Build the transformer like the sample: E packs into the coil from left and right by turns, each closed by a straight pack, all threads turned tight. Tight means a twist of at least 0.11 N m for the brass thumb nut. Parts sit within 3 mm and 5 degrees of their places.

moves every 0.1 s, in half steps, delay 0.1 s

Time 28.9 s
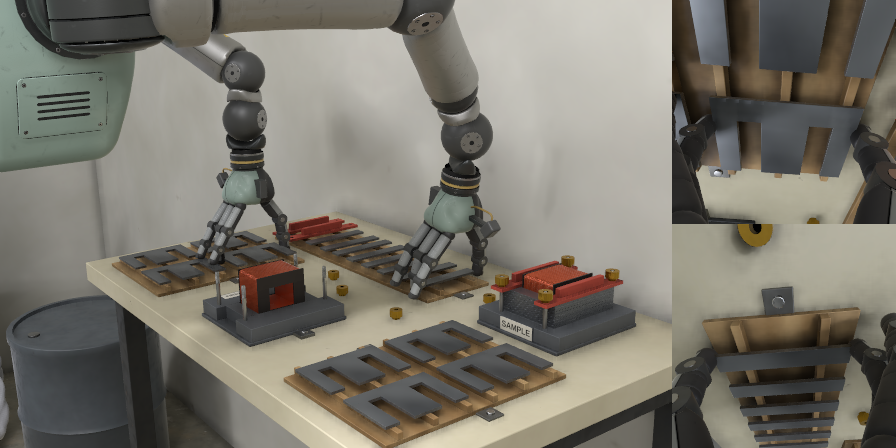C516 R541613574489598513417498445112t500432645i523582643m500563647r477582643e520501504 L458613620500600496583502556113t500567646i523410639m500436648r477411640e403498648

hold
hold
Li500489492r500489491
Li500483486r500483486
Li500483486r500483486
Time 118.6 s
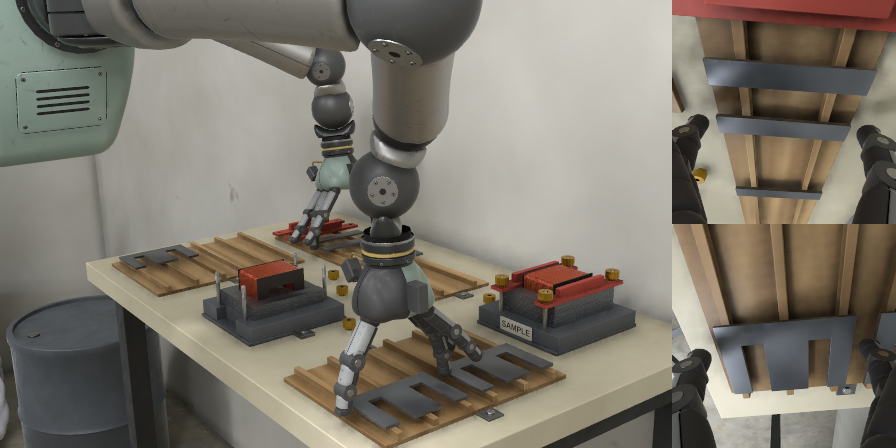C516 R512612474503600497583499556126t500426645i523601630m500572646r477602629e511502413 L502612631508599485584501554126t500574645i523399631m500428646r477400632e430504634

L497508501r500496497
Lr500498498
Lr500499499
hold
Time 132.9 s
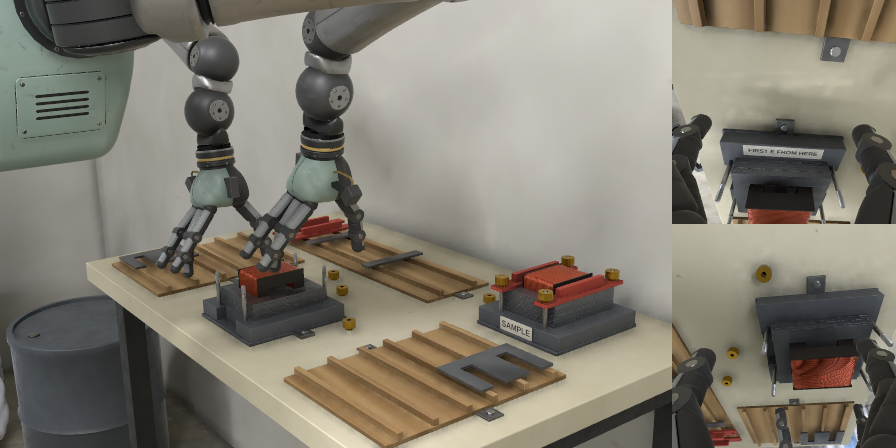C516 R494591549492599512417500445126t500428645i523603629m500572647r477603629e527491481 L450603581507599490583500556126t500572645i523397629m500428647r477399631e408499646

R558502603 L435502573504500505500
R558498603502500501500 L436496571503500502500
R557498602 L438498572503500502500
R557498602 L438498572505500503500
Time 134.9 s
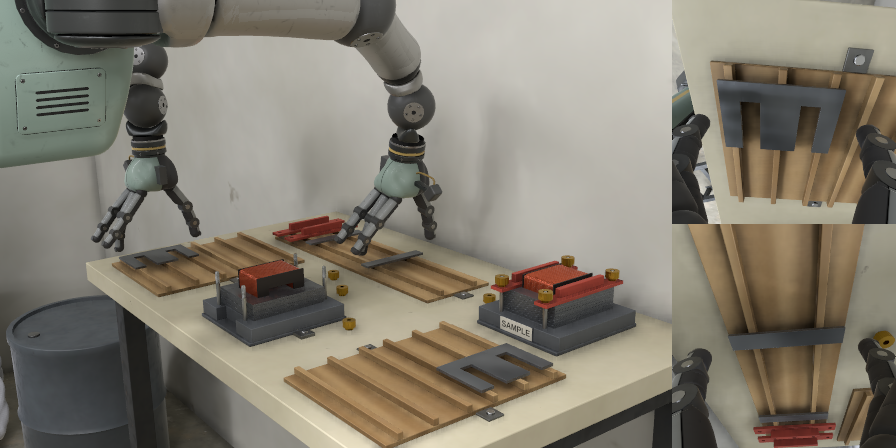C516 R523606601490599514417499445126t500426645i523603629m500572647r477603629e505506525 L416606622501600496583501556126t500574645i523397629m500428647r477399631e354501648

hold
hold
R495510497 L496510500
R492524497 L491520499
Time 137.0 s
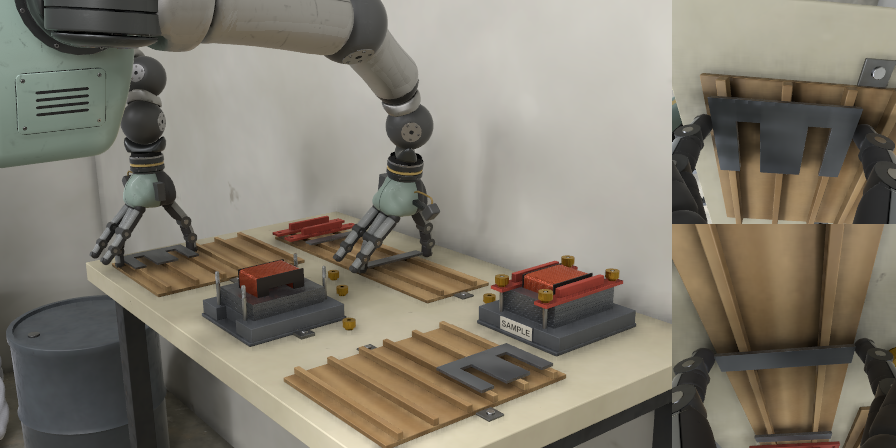C516 R522613601490599514417499445117t500431646i523603629m500567647r477603629e502511527 L415613622501600496583501556117t500568645i523397629m500433647r477400632e355503648

Rt500513503i500497503m500477504r500496504 Lt500484504i500504504m500527504r500500499
Rt500528504i500494505m500453501r500494505 Lt500469504i500506505m500551501r500502502
Rt500538503i500494505m500437495r500494505 L499498497t500460502i500506505m500561495r500505504
Rt500539503i500494505m500440495r500494505 Li500506505r500505504
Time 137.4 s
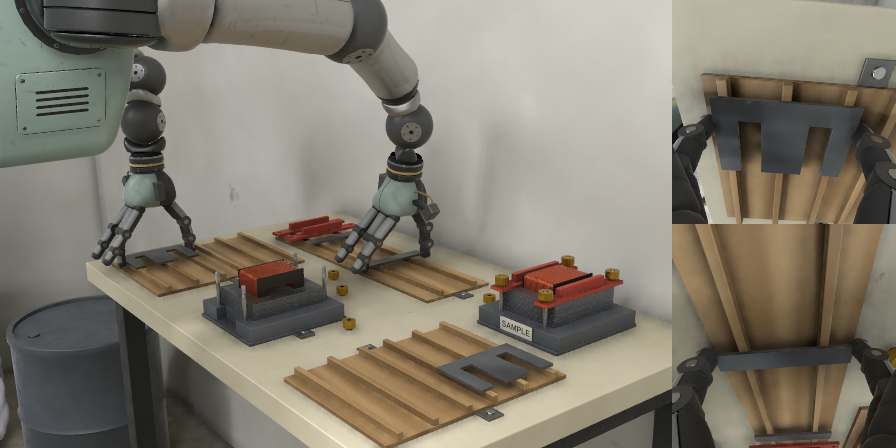C516 R522613601490599514417499445113t500433646i523598633m500563648r477598633e502511527 L415613622501600496583501556113t500567646i523402633m500436648r477404635e355503648

Rt500542501i500494505m500440493r500494505 Lt500458500i500506505m500561493r500506504
Ri500494505r500494505 Li500507505r500505503
Ri500494504r500494504 Lr500504503
Lr500506504
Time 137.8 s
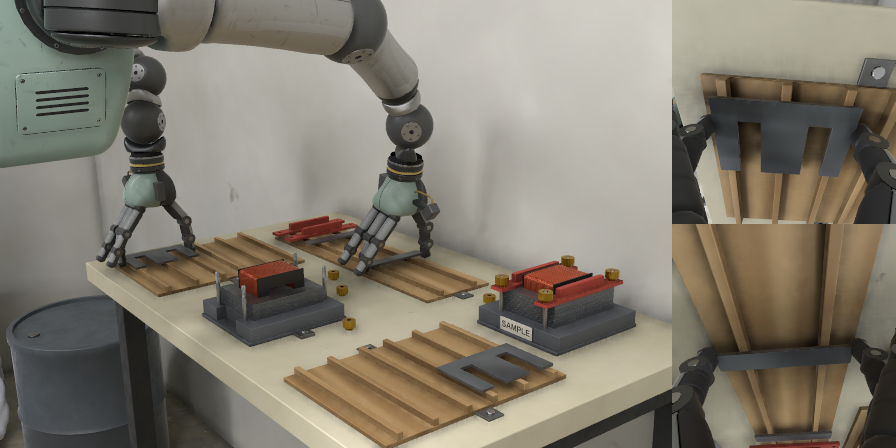C516 R522613601490599514417499445113t500433646i523591639m500564648r477591639e502511527 L415613622501600496583501556113t500566646i523410639m500436647r477410639e355503648

Ri500497502m500439493r500497502 Li500505503
Ri500496503r500496502 Li500505503r500502501
Li500492494r500492494
R499498494i500498501r500497502 Li500486490r500488491
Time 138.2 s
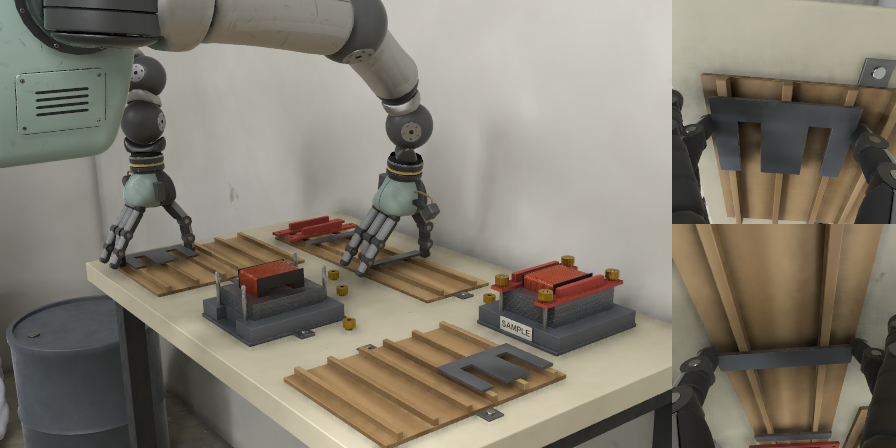C516 R522613601490599514417499445113t500433646i523587641m500564648r477586642e502511527 L415613622501600496583501556112t500566645i523412640m500436647r477413641e355503648

Ri500502499r500496502 Li500486489r500487490
Li500491493r500489491
Rt500540501r500498501
Rr500498501 Li500495496
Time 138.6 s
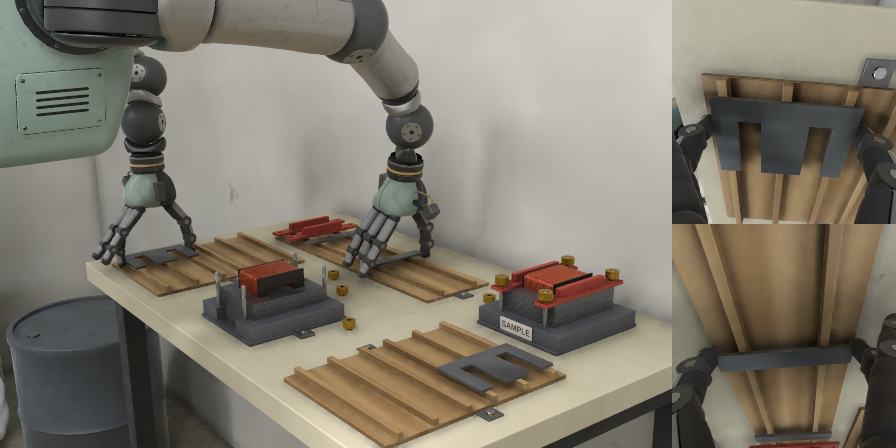C516 R522613601490599514417499445113t500433646i523587641m500564648r477582643e502511527 L415613622501600496583502556112t500566645i523400631m500436648r477399630e355503648

Li500497497
hold
hold
hold
hold
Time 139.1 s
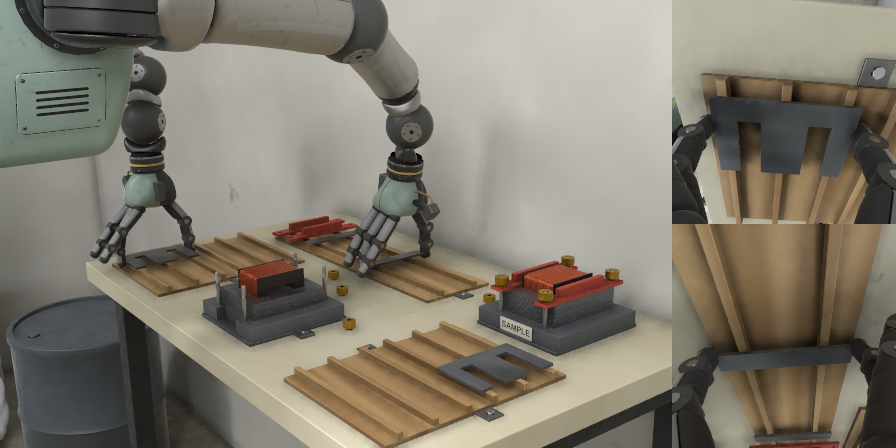C516 R522613601490599514417499445113t500433646i523588641m500564648r477581644e502511527 L415613622501600496583501556113t500566646i523397628m500436647r477397629e355503648

Ri500507495r500513492
Rr500517489
Ri500507495r500516489
Ri500507495r500512490
Ri500507494
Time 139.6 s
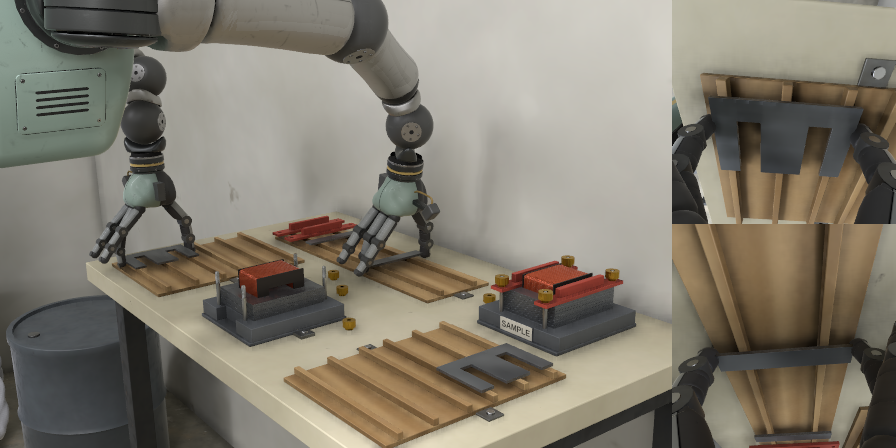C516 R522613601490599514417499445113t500433646i523594636m500564648r477598633e502511527 L415613622501600496583501556113t500566646i523397628m500436647r477397629e355503648

Rt500541501i500507494
Ri500507494
hold
hold
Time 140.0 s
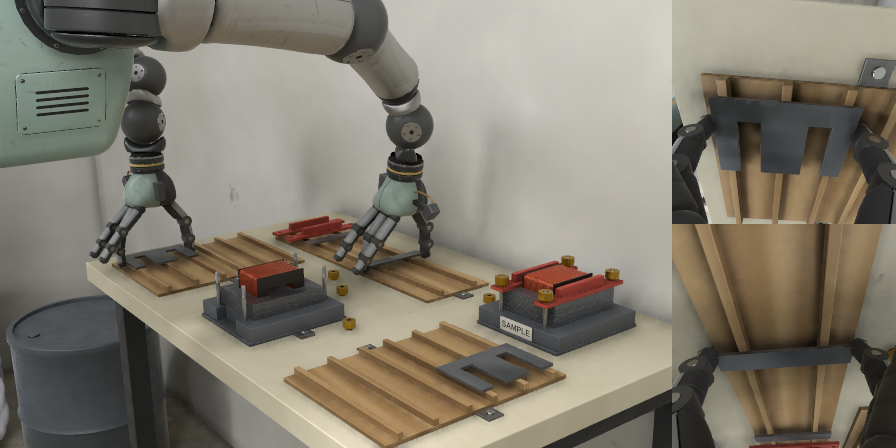C516 R522613601490599514417499445113t500433646i523600632m500564648r477602629e502511527 L415613622501600496583501556113t500566646i523397628m500436647r477397629e355503648

hold
R498476496 L499486497
R497450493e515462491 L500470496
R493422484e529440473 L506450490
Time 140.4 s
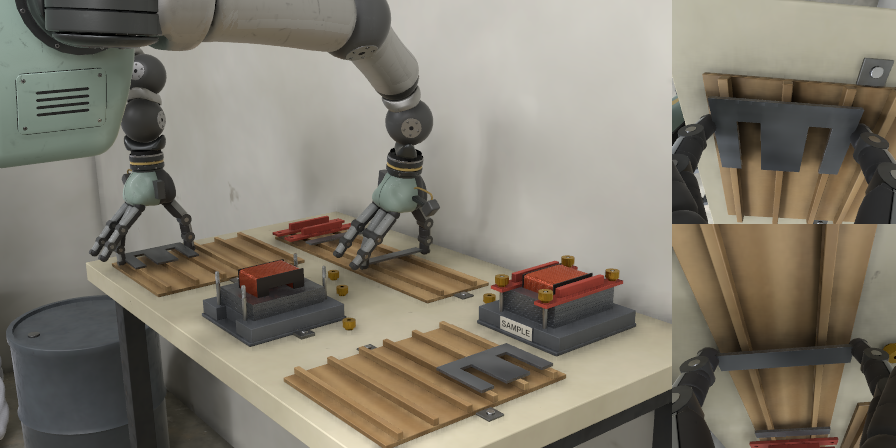C516 R522609601490599514417499445113t500433646i523601630m500564648r477602629e504507526 L415610622501600496583501556113t500566646i523397628m500436648r477397629e354502648

R489406469 L512438481500500500500
R481420441 L529448461498500499500
R470444413 L544466445497500498500
R464472395 L554482437e585490518
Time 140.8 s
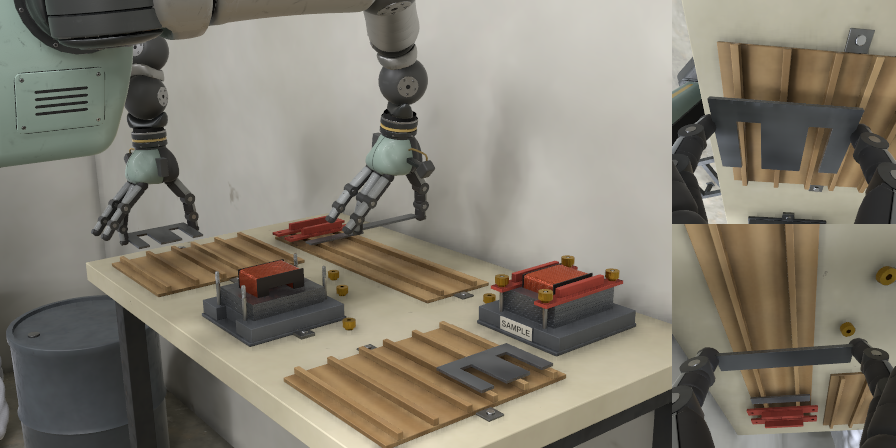C516 R518593590490599514417499445113t500433646i523601630m500564648r477603629e517494510 L420600615502600495583501556113t500566646i523397628m500436648r477397629e360499649

R462490388 L555492435497500498500e593490514
R459500389 L553496434495500497500
R458500391 L551496433495500497500
R458498391e524494409 L550496435495500497500
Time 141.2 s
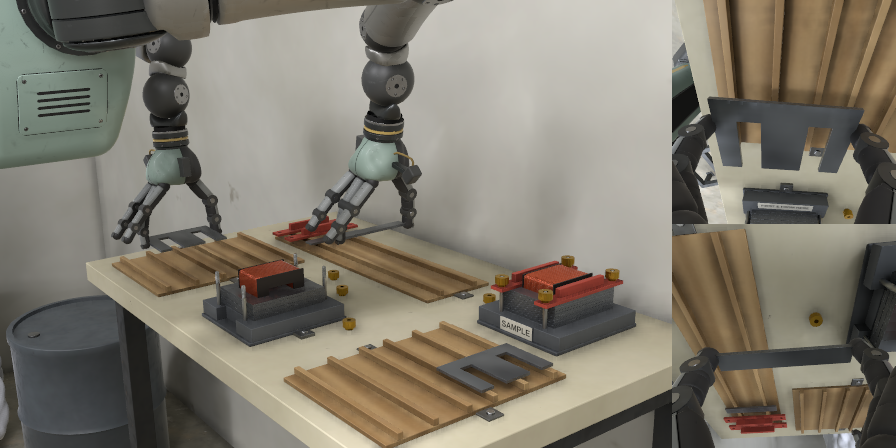C516 R510592567490599514417499445113t500433646i523601630m500564648r477603629e526493488 L432600602503600492583501556113t500566646i523397628m500436648r477397629e379498651

R459500389e518494412 L553498434
R460500387e514498407 L553498434497500498500
R462500388e508504408 L556496434495500497500
R460500390e504506408 L555498435495500497500
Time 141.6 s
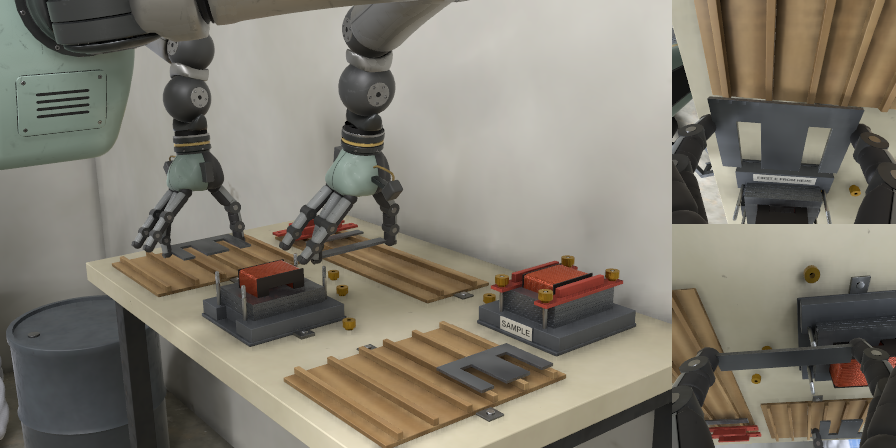C516 R502592543490599514417499445113t500433646i523601630m500564648r477603629e529492468 L444600588505599489583502556113t500566646i523397628m500436648r477397629e399500649

R460502395e499502412 L552498436496500495500
R463520401e495516419 L547500440
R467538418e494526435 L543500447497500498500
R473542457e498528477 L533504459
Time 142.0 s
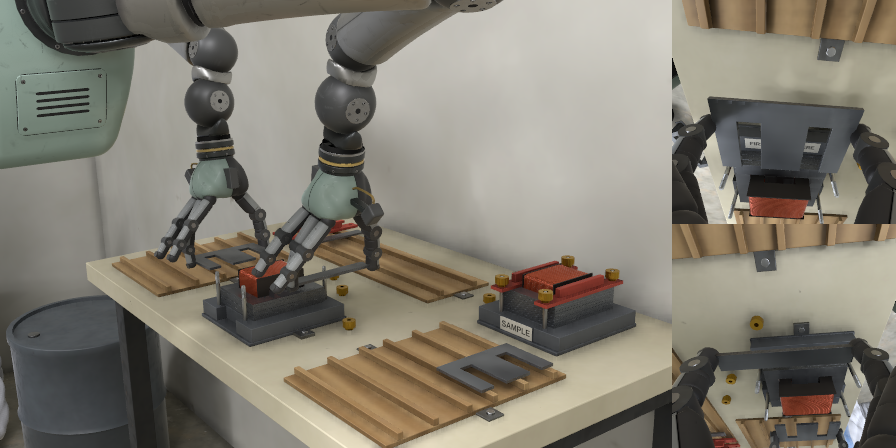C516 R494596522490599514417499445113t500433646i523601630m500564648r477603629e528496450 L455600575507599487583502556113t500566646i523397628m500436648r477397629e415501643

R480536494e503522511 L519506474
R487520509 L505504489
R494506506500500500500 L498500499499500497500
hold
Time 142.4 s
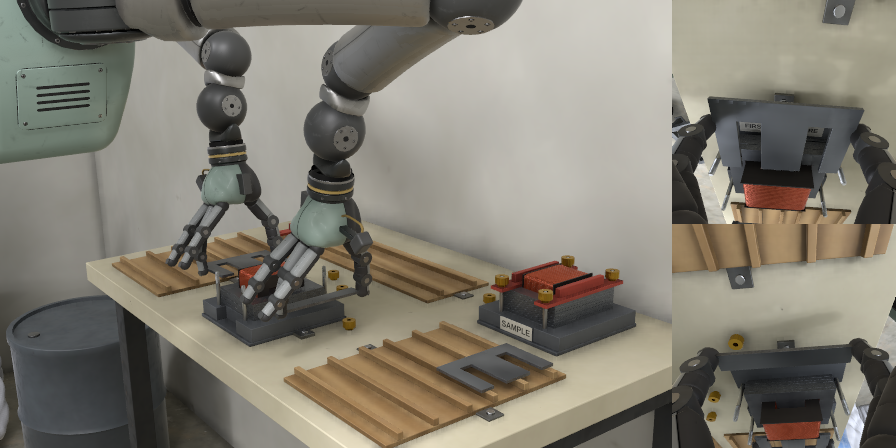C516 R492601522489599513417499444113t500433646i523601630m500564648r477603629e528499452 L458601571507599486583502556113t500566646i523397628m500436648r477397629e420502640

hold
hold
hold
R498498503 L499498502
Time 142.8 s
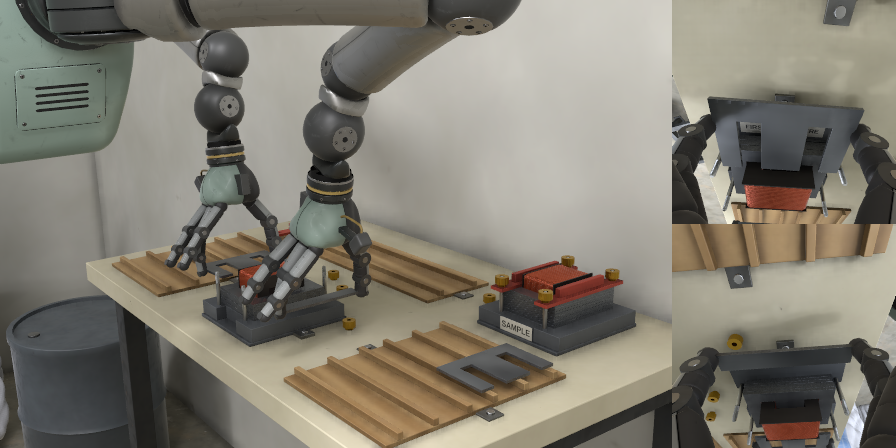C516 R491601521489599514417499444113t500433646i523601630m500564648r477603629e528499452 L458601571508599486583501556113t500566646i523397628m500436648r477397629e419502640

L498498503
hold
R497500501
hold
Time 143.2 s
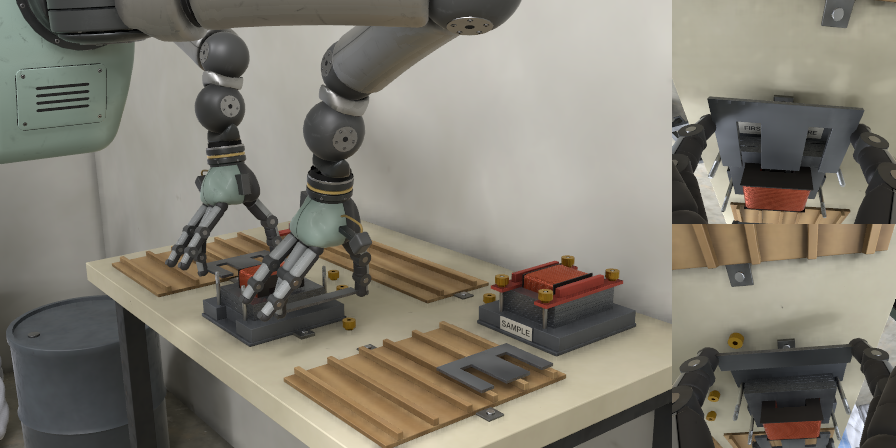C516 R491601522489599513417499444113t500433646i523601630m500564648r477603629e528499452 L458601571508599486583501556113t500566646i523397628m500436648r477397629e419502641

R498498499
R494498506 L500500496502500501500
R488500516502500501500 L503506488503502502500
R480502525 L505510484503502502500
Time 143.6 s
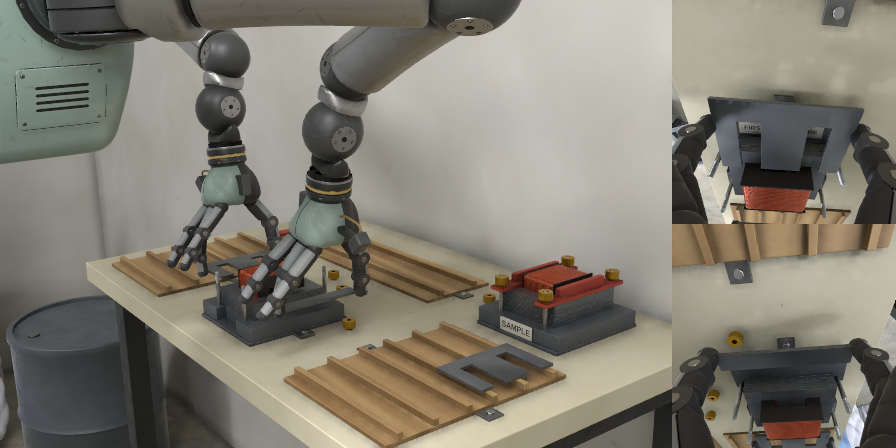C516 R490602524489598514417499444113t500433646i523601630m500564648r477603629e528499454 L459602570507599487583501555113t500566646i523397628m500436648r477397629e422502639

R477502528502500501500 L505508484
R476502530503500502500 L507504485502500501500
R476502530 L505500489
R476502530 L506498487
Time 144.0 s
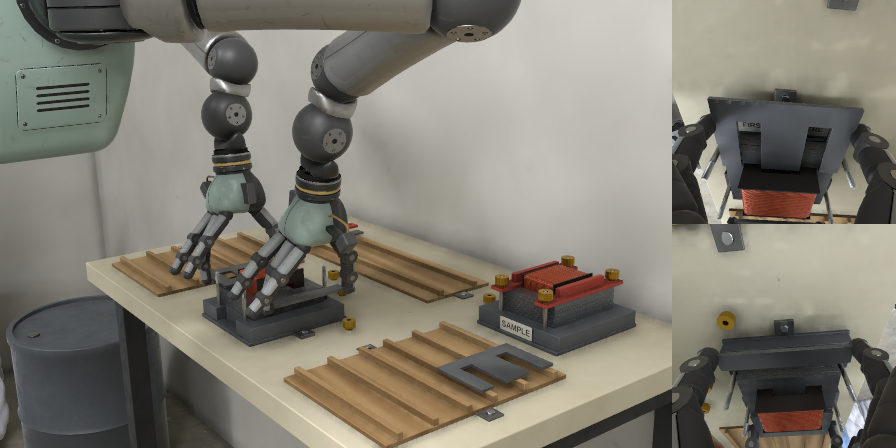C516 R486603530488598515417498444113t500433646i523601630m500564648r477603629e529501461 L460604567506599489583501555113t500566646i523397628m500436648r477397629e426504636

R476502530502498501500 L508498484
R477502528503498502500 L510498480
R481504523 L511498479
R487504518 L510498480
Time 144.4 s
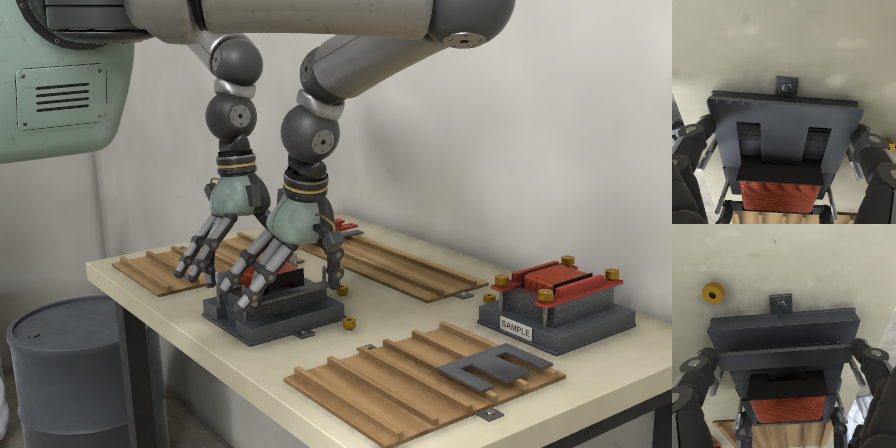C516 R481604537487598517417498444113t500433646i523601630m500564648r477603629e529503469 L463604564506599489583501555113t500566646i523397628m500436648r477397629e430504633

R490506512 L508500484
R493504507 L504500490
L500498496
hold
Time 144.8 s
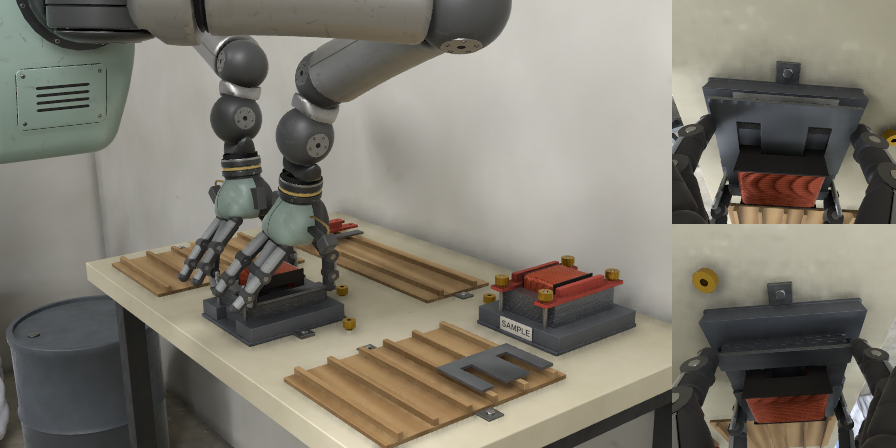C516 R480605539487598517417498444113t500433646i523601630m500564648r477603629e529504471 L464604562506599489583501555113t500566646i523397628m500436648r477397629e432505632

hold
R498500499t500531503m500453499 L498500499t500469502m500547499
Rt500510502m500484502 Lt500490502m500516503
Rt500499500i500501500m500500501 Lt500501500m500499500
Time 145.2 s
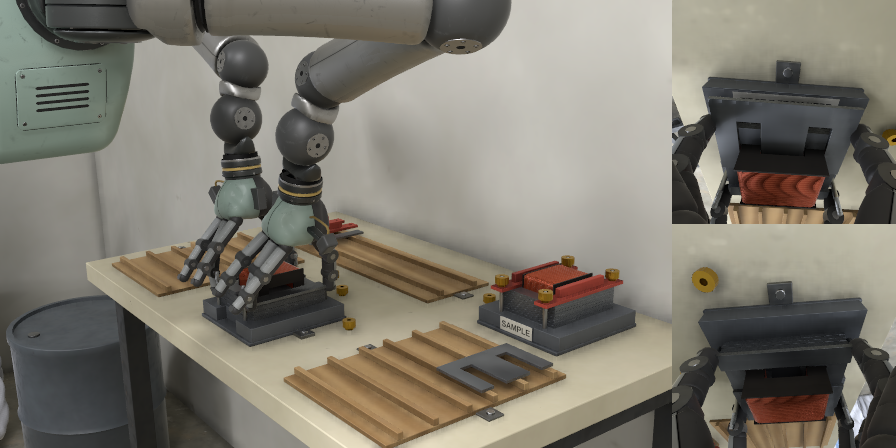C516 R480605539487598517417499444114t500433646i523601630m500565648r477603629e529505471 L464604561506599489583501555114t500567645i523397628m500436647r477397629e432505632

Rm500500501
Rt500499500m500500501
Ri500500501m500499500 Lt500500501m500500501
Rt500498500i500498502m500501500 Lt500502501m500498501
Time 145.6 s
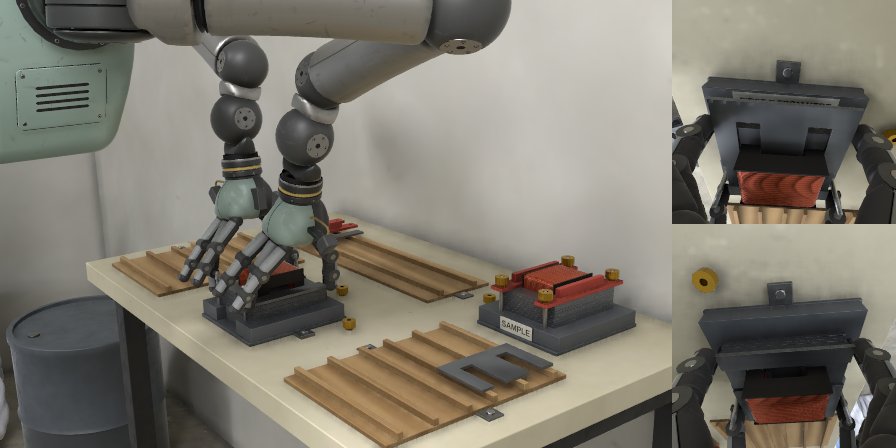C516 R480605538487598517417499444118t500431645i523602630m500567648r477603629e529505471 L464604561506599489583501555118t500569645i523397628m500433647r477397629e432505632

Rt500494500i500500501m500505500 Lt500507500m500494501
Ri500500499m500506500 Lm500495499
Rt500497499i500502498m500504499 Lt500503499m500498499
R498498499m500500499 L497500501t500499500i500501501
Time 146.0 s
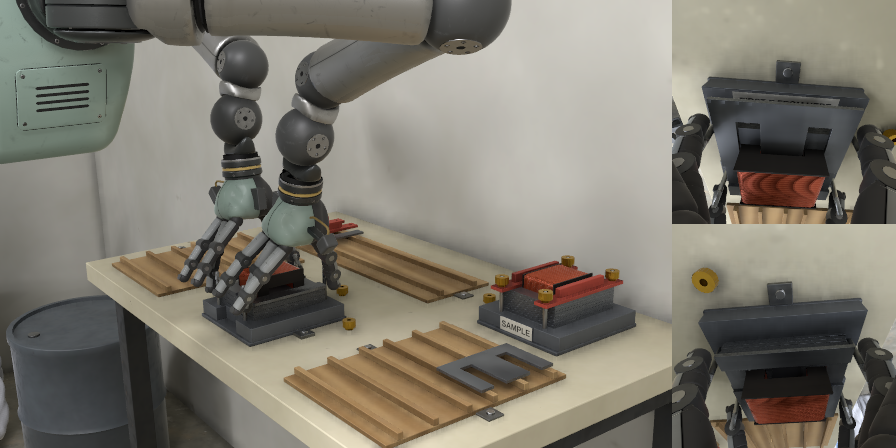C516 R480605538487598517417499444126t500425645i523601630m500573647r477603629e529505471 L464604561506599489583501555126t500575645i523397628m500428647r477397629e432505632

R500498496499500497500t500501499i500502499 L492498509
R503496492498502496500 L484496518
R505496489494502494500 L479496527499500497500
R506496487493502493500 L476498530
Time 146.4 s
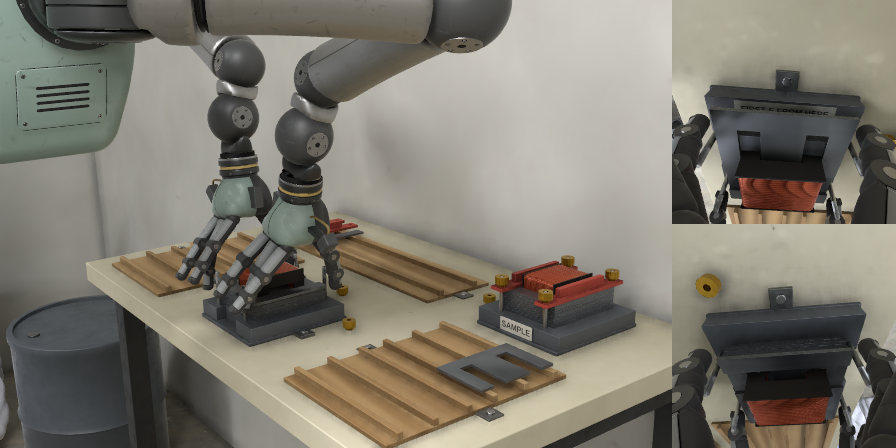C516 R481605537489598515417499444126t500427645i523602629m500572647r477603629e529504472 L462604565506599489583501555126t500574645i523398629m500428647r477397629e428505635

R505496489494500494500 L480498528
R504498490495500497500 L484496521501500498500
L491496511
R500498496
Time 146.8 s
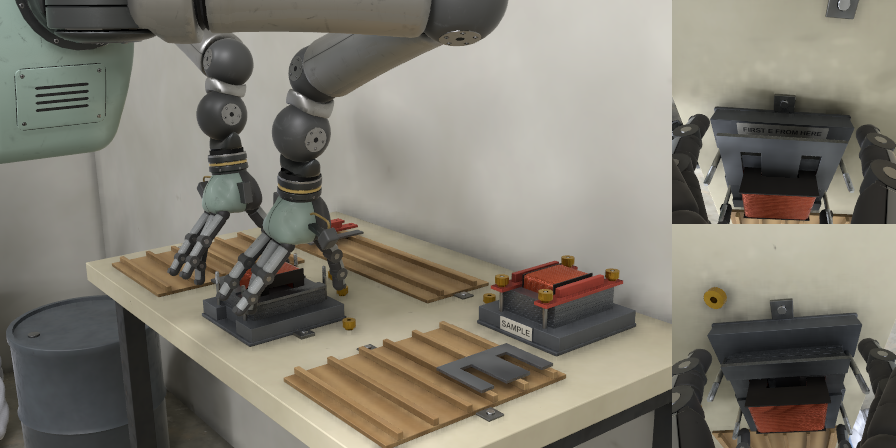C516 R482604535492599511417500445126t500426644i523602630m500572647r477603629e529503473 L459604570508599489583500555126t500574645i523398629m500428647r477397629e423504638

R499498497
hold
hold
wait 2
R497500498
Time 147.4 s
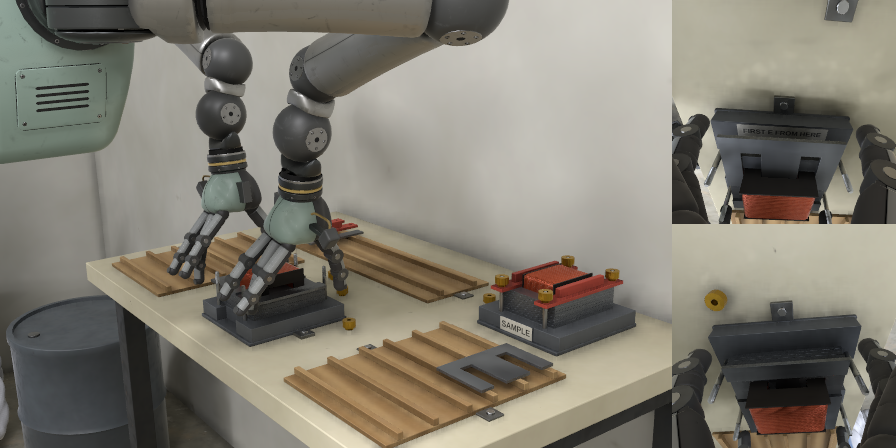C516 R483604535492599511417500445126t500426644i523602630m500572647r477603629e529503473 L459604570507599489583500555126t500574645i523398629m500428647r477397629e423504638

hold
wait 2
Rt500505501m500497500 Lt500497500m500503500
Rt500508501m500493500 Lt500494500m500506500
Rt500511500m500490500 Lt500491500m500509500
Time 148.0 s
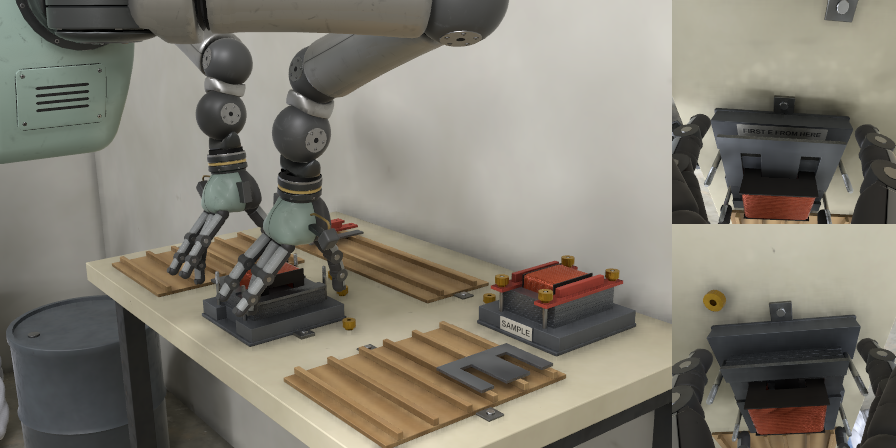C516 R482604535492599511417500445120t500430645i523602630m500568647r477603629e529503473 L459604570507599489583500555122t500571645i523398629m500431647r477397629e423504638

Rt500510500m500490500 Lt500490499m500510499
Rt500504501m500496501r500500501 Lt500491499m500509499
Rt500512502i500498501m500478502r500498502 Lm500503500
Rt500497500i500501499m500498500r500500501 Lt500501500m500502500
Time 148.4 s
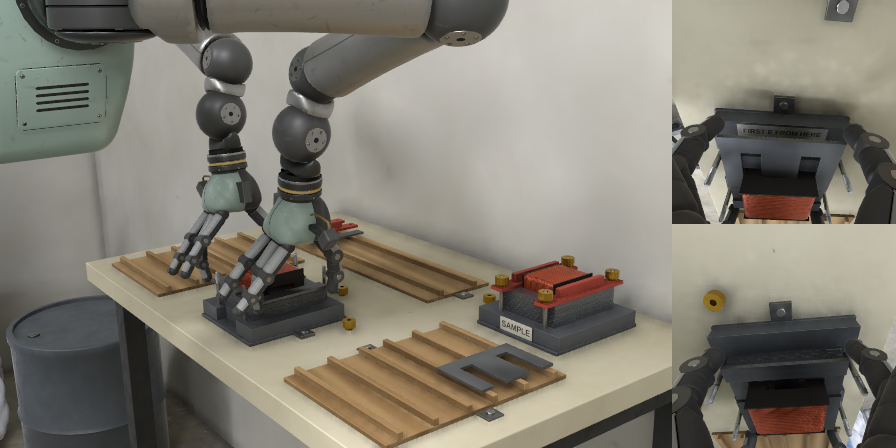C516 R482604535492599511417500445099t500439646i523601631m500556648r477603629e529503473 L459604570507599489583500555100t500560645i523398629m500442646r477397629e423504638

Rt500499499m500501499 Lt500501500
Rt500499498m500507498 Lt500498500
Rt500507500i500502498m500488499r500498501 Lt500494501i500501501m500511501r500502502
Rt500522501i500498501m500466498r500494505 Lt500499500i500499500m500501500r500500501
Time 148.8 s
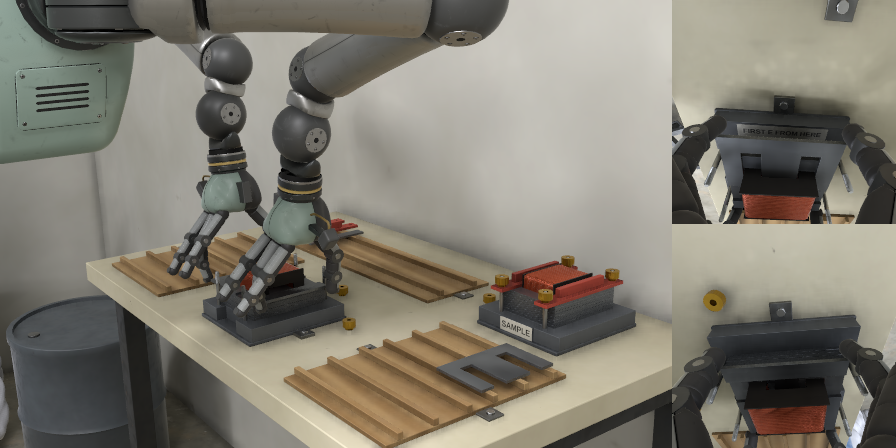C516 R482604535492599511417500445095t500441645i523601631m500553647r477602630e529503473 L459604570507599489583500555097t500559645i523398629m500445647r477398629e423504638

Rt500501500i500503497m500504500r500501499 Lt500499500m500498500
Ri500504496 L502500494
Ri500507494m500520499 L506500487
Rt500495499i500504496r500501499 L510498480r500498498
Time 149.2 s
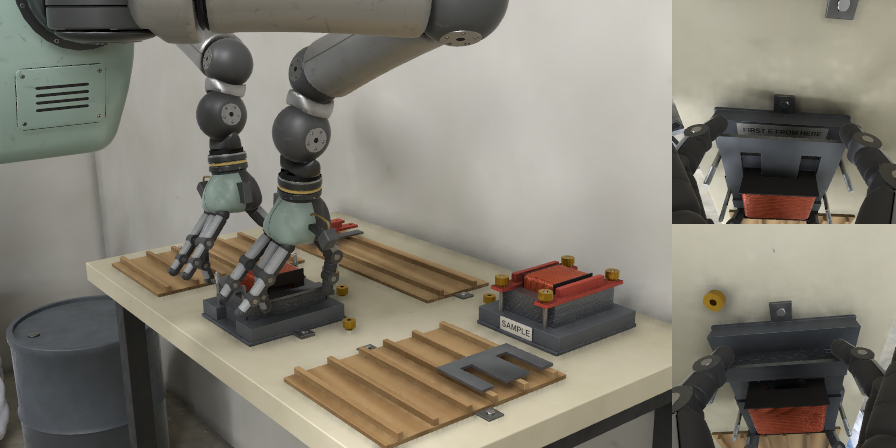C516 R482604535492599511417500445093t500443646i523600632m500554647r477602629e529503473 L459604569507599489583500555097t500558645i523398630m500443647r477399631e424504638

R498498499i500504496 L512498477r500498498
Ri500501499 L512498477
L511498479
R495498504 L509500482
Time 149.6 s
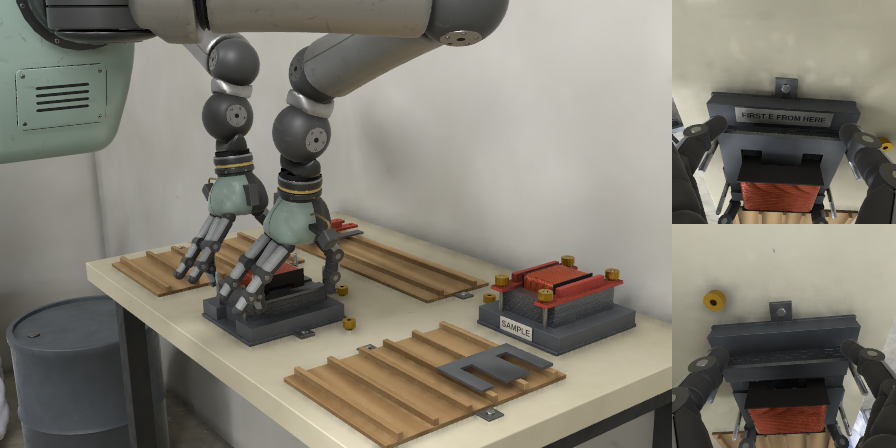C516 R482604535492599511417500445097t500442645i523603629m500557647r477602629e529503473 L462604564507599489583500555097t500558645i523398630m500443647r477399631e429505634

R491498511 L506500487t500500499r500497497
R488500511 L504498493
R489500510
R493498507 L498498499
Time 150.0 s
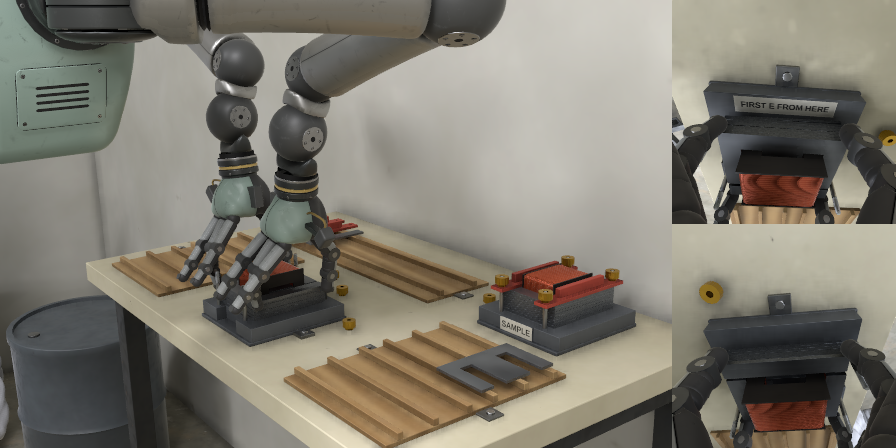C516 R481604537492599511417500445097t500442645i523603629m500557647r477602629e528503476 L464604563507599489583500555097t500558645i523398630m500443647r477399631e431505633

Lt500501500
hold
hold
Rt500500499
R499498497t500498499m500502500 L497498501t500503500m500498500
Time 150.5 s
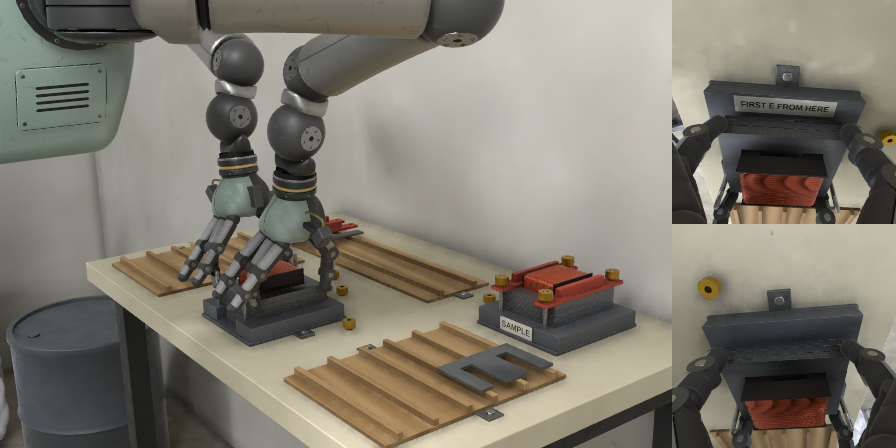C516 R481604537492599511417500445097t500441645i523603629m500557647r477602629e528503477 L463604562507599489583500555098t500559645i523398630m500443647r477399631e431505633

R509490482501502498500t500494499m500505500 L492496509t500507500m500495500
R523482467501508498500t500490499m500508500 L489492521t500511500m500491500
R538474458500534500500t500489500m500510500 L492488540t500511500m500490500e466480528
R548470454497562501500t500490501m500511500e501478434 L498488556t500509500m500490499
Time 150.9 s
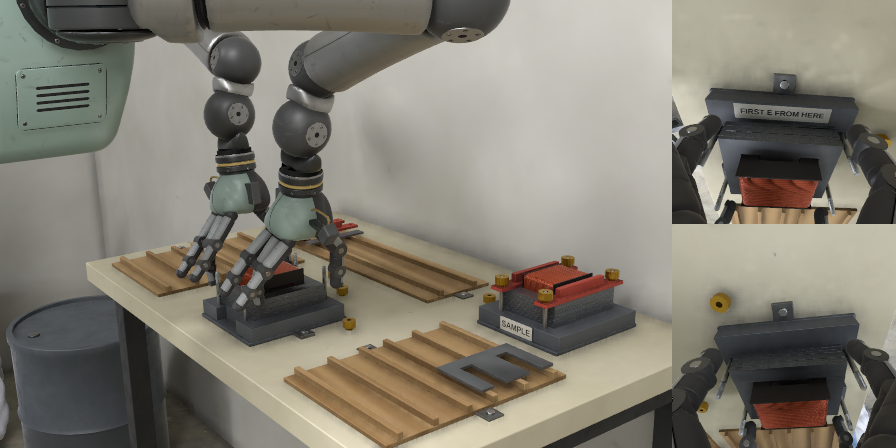C516 R486601532494599513411500455114t500433644i523603629m500565647r477602629e529501468 L462602567508599489583500555116t500569645i523398630m500434647r477399631e426503636

R553478458497580501500t500493501e498482440 L516492569498500499500
R553490460497590501500e496492446 L532498577m500497500
R553498460496592502500e496498450 L537500580
R555498461496590502500e494500456 L538498578
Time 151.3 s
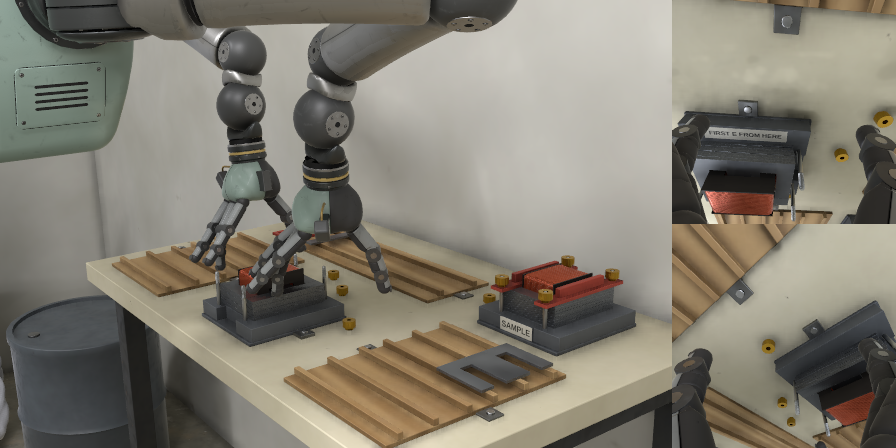C516 R497598523501599511401499517126t500426645i523603629m500572647r477602629e528498455 L468602583508599488583500555126t500574645i523398630m500428646r477399631e417500642

R557500462497590501500e497500460 L538498578498500499500
R554500463499590502500e493500462 L536498577
R554498463498592503500e494498465 L537498580
R552498462498590503500e494498468 L537498580500500500500
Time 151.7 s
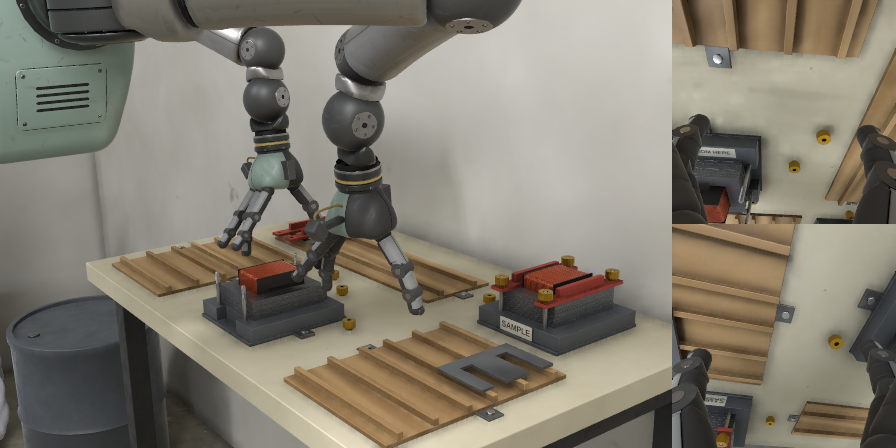C516 R510598515506600507434499575126t500426645i523603629m500572647r477602629e527498446 L476602601508599487583501555126t500574645i523398630m500428647r477399631e413498644

R555498461500590504500e491498466 L538498578
R555498461500592504500 L538496578498500499500
R555498461501592503500 L538498578
R554500463501590503500 L536498577
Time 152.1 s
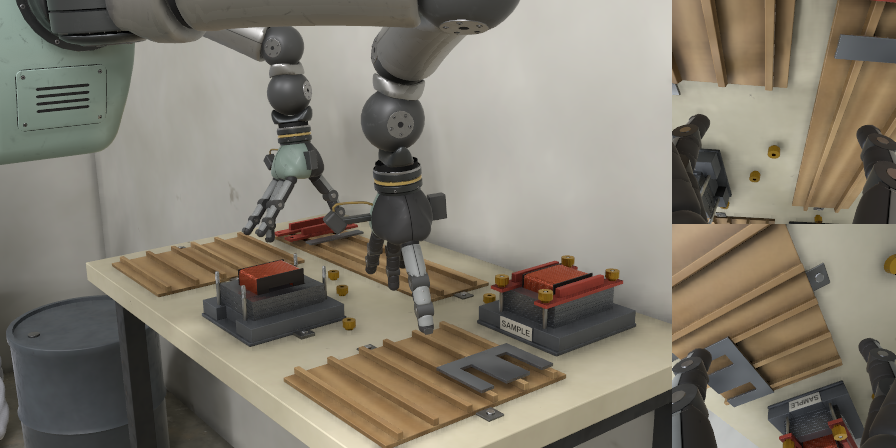C516 R522598506507600501497499600126t500426645i523603629m500572647r477602629e525498438 L485602618508599486583501555126t500574645i523398630m500428647r477399631e414498643

R555500461501590503500 L538498578
R555502461502590504500e492498479 L536500577
R557508462503590502500 L534506571498500499500
R553516465503584502500 L528510560
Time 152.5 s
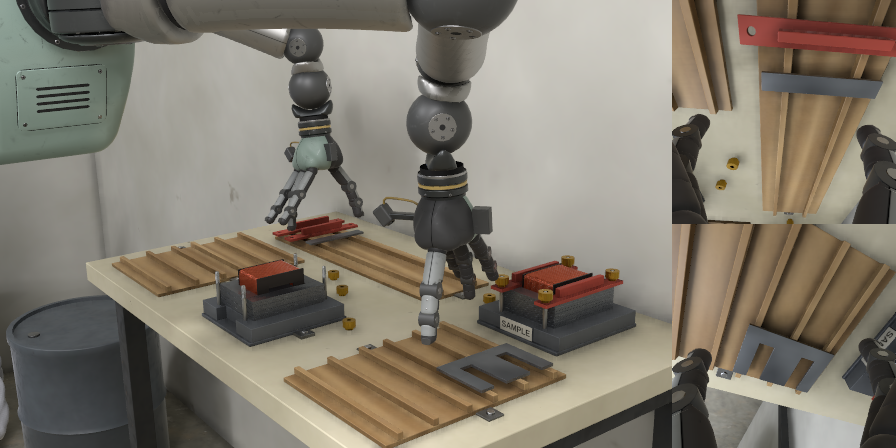C516 R535599498505600499561498579126t500426645i523603629m500572647r477602629e523499432 L493602635508599485584502555126t500574645i523398630m500428647r477399631e420499640

R537530471502562501500 L520514543
R521534485502536501500 L509516522
R507524493500516500500 L501510510
hold
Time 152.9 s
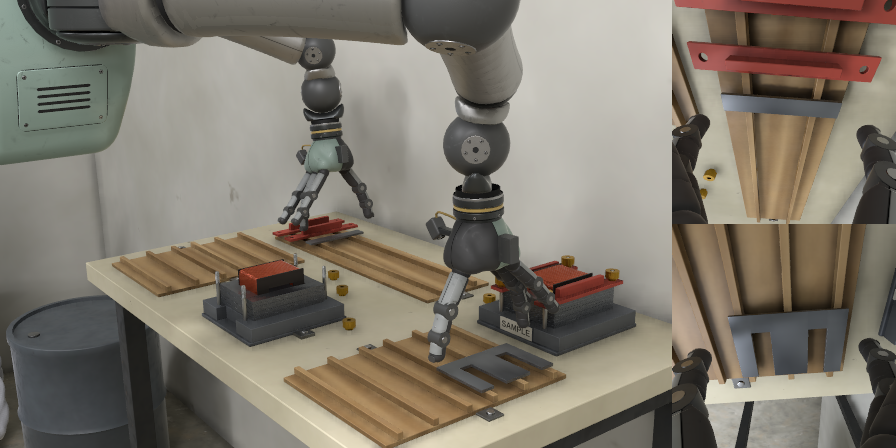C516 R541606493503600498583499555126t500426645i523603629m500572647r477602629e522502431 L497606641508599485584502555126t500574645i523398630m500428647r477399631e424501638

hold
hold
hold
L498500499
hold
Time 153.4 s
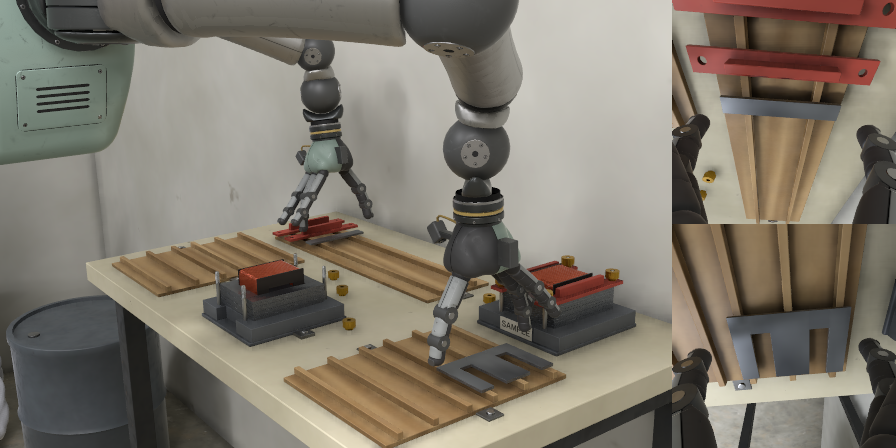C516 R540606493503600498583499556126t500426645i523603629m500572647r477602629e522502431 L497605641508599485584501555126t500574645i523398630m500428647r477399631e424501638

L497500498
hold
hold
hold
R498508499e502514504 L494506501
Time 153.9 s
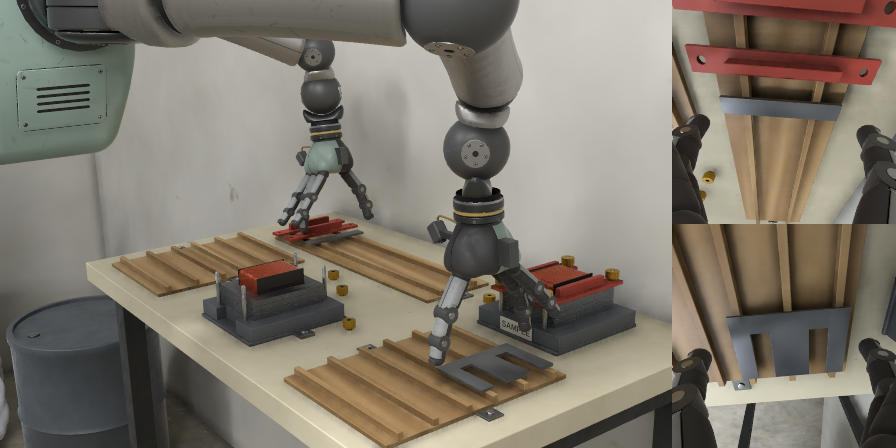C516 R540606493503600498583499556126t500426645i523603629m500572647r477602629e522502431 L497606641508599485583501555126t500574645i523398630m500428647r477399631e424501638

R500518500 L492516502
R501522503500502500500 L489522503
R503516507 L491520504
R501514503 L490520501500498500500
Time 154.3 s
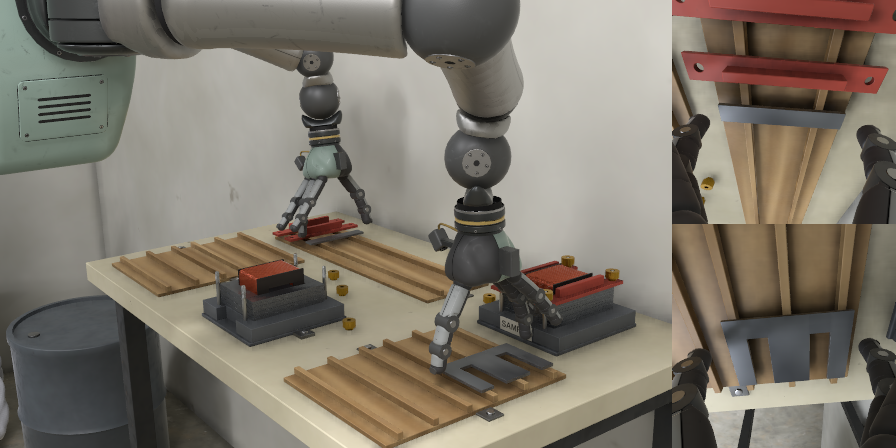C516 R541610494503600498583499555126t500426645i523603629m500572647r477602629e522505432 L495609642508599485583502555126t500574645i523398630m500428647r477399631e423505638

R500510500 L496514500
R498512499 L497512498
R498512499 L498510499
R498506499 L497504501
